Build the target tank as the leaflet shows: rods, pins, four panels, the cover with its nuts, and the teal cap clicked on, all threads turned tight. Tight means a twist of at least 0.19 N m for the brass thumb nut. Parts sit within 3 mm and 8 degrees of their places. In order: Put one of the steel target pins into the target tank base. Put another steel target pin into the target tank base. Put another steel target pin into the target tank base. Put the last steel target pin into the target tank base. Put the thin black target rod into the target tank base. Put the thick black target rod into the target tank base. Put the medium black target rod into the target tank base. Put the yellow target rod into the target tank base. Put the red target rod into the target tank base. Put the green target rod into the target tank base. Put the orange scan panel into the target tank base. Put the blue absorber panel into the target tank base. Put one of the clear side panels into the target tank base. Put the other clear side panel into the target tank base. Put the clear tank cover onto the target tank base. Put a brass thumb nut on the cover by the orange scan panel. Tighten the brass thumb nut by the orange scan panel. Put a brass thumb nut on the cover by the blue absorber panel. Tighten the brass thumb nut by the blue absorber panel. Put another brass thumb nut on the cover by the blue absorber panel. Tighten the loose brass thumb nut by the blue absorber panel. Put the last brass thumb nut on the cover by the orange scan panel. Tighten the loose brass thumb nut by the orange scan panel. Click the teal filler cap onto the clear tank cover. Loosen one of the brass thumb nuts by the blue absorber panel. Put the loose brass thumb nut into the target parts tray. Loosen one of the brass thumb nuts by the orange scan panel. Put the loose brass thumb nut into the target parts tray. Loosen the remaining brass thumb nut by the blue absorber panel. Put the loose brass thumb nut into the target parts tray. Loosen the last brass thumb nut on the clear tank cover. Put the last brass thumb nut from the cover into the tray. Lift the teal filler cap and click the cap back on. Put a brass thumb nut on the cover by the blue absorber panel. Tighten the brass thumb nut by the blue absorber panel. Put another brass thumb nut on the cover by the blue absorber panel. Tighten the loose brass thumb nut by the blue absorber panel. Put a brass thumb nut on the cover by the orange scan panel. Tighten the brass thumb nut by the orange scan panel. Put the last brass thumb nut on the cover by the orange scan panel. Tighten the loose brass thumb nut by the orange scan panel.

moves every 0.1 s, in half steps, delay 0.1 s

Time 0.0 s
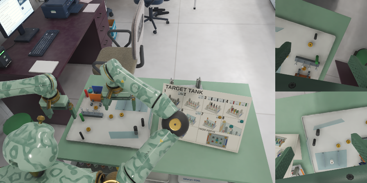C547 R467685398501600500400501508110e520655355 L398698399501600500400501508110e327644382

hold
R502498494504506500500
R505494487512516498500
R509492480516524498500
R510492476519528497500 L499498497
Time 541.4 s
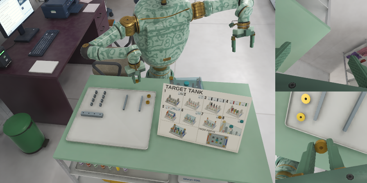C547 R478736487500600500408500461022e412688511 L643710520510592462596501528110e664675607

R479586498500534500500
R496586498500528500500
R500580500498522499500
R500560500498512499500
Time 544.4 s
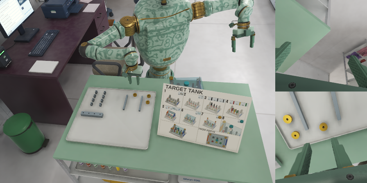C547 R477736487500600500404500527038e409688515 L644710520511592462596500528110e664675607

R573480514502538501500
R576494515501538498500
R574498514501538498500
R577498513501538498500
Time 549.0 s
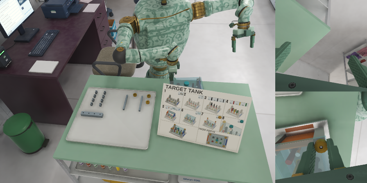C547 R533741497498600500488500599022e463681486 L644710520510592463596500528110e664675607

R499498502501392498500
R499498502501392498500e498538504
R499498502500390500500
R499498502500390500500
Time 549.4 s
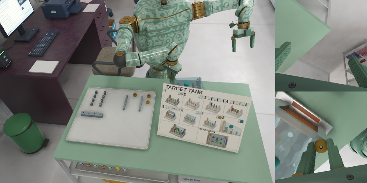C547 R533741497498600500420499560022e463688486 L644710520510592463596500528110e664675607

R499498502500392500500
R499498502501392498500e504540506
R499498502501390498500
R499498502501392498500
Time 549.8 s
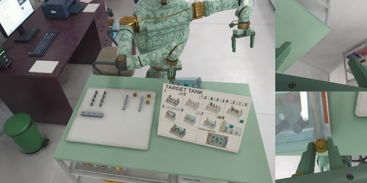C547 R534741497498600500402498482022e463695487 L644710520510592463596500528110e664675607

R499498502501394498500e505538509
R499498502501392498500
R499498502501392498500
R499498502501392498500e503522508
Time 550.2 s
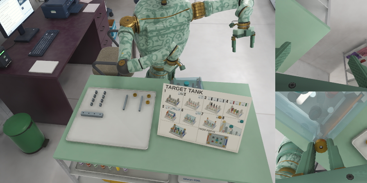C547 R534741497498600500445499416022e465703489 L644710520510592463596500528110e664675607

R499498502501392498500e501508503
R499498502501396498500e500500500
R499498502500406500500
R499498502500418500500
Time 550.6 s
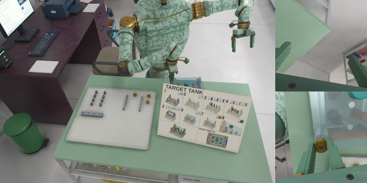C547 R534741497499600500522500402022e465706490 L644710520510592463596500528110e664675607

R499498502500434500500
R499498502500454500500
hold
R499498502500496500500
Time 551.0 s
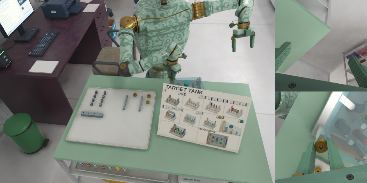C547 R534741497498600500566501425022e466709491 L644710520510592463596500528110e664675607

hold
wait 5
R499498502500500500514
hold
hold
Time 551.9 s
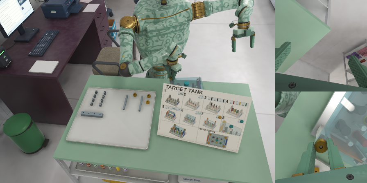C547 R534741497498600500568501426035e466709491 L644710520511592463596500528110e664675607

R499498502
R500498500500524500500
R500498500500568500500
R500500500500600500500
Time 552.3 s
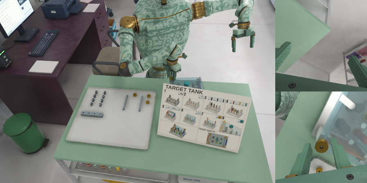C547 R534740497498600500557501418036e466708490 L644710520511592463596500528110e664675607

R499500502500610500500
R499498502500610500500e491466492
R500498500500610500500
R499498502500610500500
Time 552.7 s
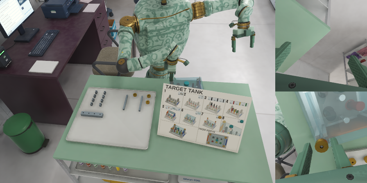C547 R534741497498600500479500402036e464700488 L644710520511592462596500528110e664675607

R500498500500612500500
R500498500500610500500e498468495
R500498500500612500500
R499500502500610500500
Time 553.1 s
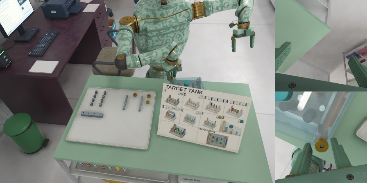C547 R534741497498600500413499450036e463692487 L644710520511592463596500528110e664675607

R499498502500610500500
R499498502500610500500
R500498500500610500500e503468499
R501498503500610500500
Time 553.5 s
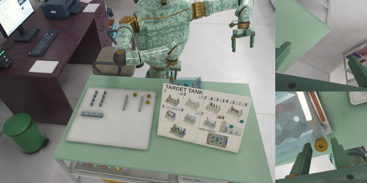C547 R534741497499600500405499531036e463684486 L644710520511592462596500528110e664675607

R501498503500612500500
R499500502500610500500
R500500500502610501500
R500498500502612501500
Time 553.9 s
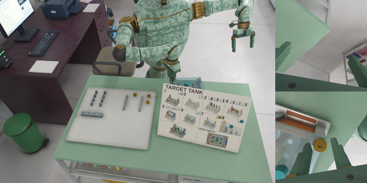C547 R534741497499600500459500591036e463677486 L644710520511592463596500528110e664675607

R500498500500610500500e507470503
R499498502500610500500
R499498502500610500500
R499498502500608500500
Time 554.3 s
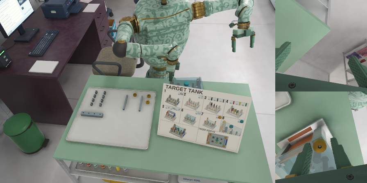C547 R534741497499600500540501592036e464669486 L644710520511592463596500528110e664675607

R501500503500606500500
R500500500500596500500
R500498500500584500500
R499498502500566500500
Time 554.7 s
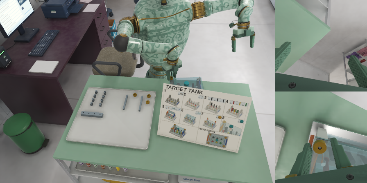C547 R534741497498600500592502539036e467661488 L644710520511592463596500528110e664675607

R499498502500546500500
R500498500500528500500
hold
R499500502
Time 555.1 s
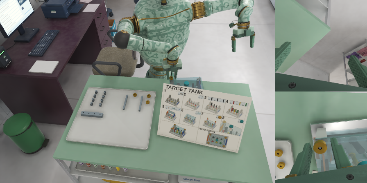C547 R534740497498600500600502509036e468657489 L644710520511592463596500528110e664675607

hold
R499500502500500500464
hold
hold
hold
